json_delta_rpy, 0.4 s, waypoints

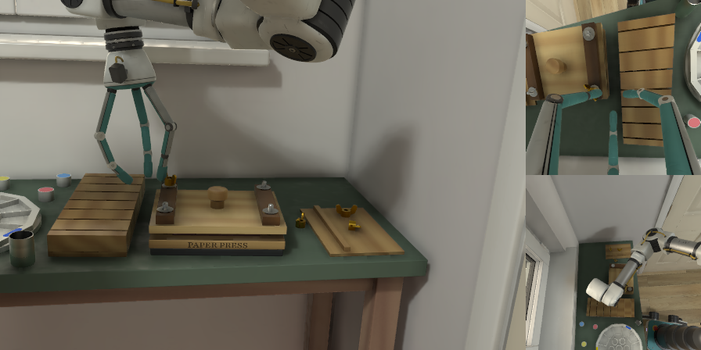R 477 -166 77, -8 -16 -98, 44 88 -18, 46, tips 0 -32 200, 24 14 200, -25 14 200. Base. Camera -451 -381 380, 95 2 -30, 4 -100 5

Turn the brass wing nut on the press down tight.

{"arm": {"position": {"x": 5.6, "y": -33.0, "z": 0.2}, "rotation": {"roll": 0.6, "pitch": -0.6, "yaw": 0.1}, "grip": 0.24, "thumb": {"thumb_x": 0.0, "thumb_y": 6.0, "thumb_z": -1.0}, "index": {"index_x": 0.4, "index_y": 0.1, "index_z": -0.4}, "middle": {"middle_x": 0.0, "middle_y": -0.1, "middle_z": 0.1}}, "base": {"forward": 0.1, "left": 0.3, "turn_left": 0.0}}
